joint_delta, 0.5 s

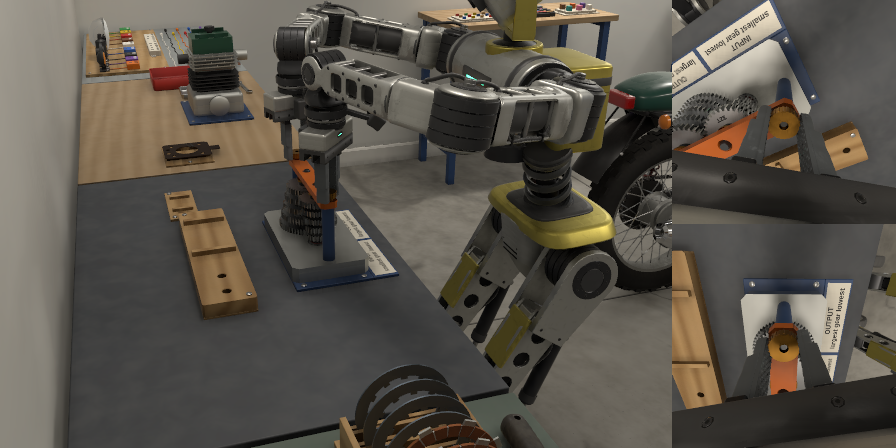R joints 100 34 -91 102 -81 93 143, 429 -111 162, 0 0 -100, -97 -26 0, 27. L joints 101 33 -92 103 -80 92 -150, 423 105 161, 0 0 -100, 64 77 0, 27. Torso joints 372. Base. Camera 710 1248 648, -23 -88 -42, -97 26 -1

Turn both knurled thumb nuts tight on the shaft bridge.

R500500500500500500510525 L498500502500499502474525
